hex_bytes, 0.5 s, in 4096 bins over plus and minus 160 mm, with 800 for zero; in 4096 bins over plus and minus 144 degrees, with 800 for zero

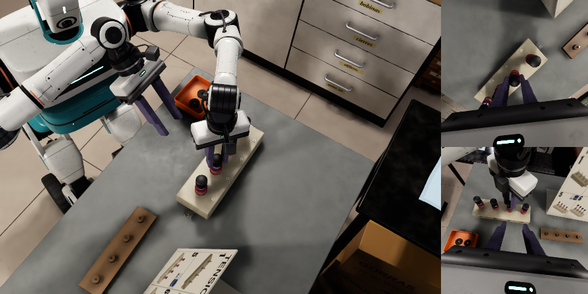R -65 929 615, 48 82 -31, -53 0 -85, 46. L 56 1026 572, 0 100 0, -94 0 -35, 29. Base. Camera 1135, 5 86 51, 100 -6 0

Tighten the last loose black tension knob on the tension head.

800800800800800800A488018018008017FE6AEA87800800800
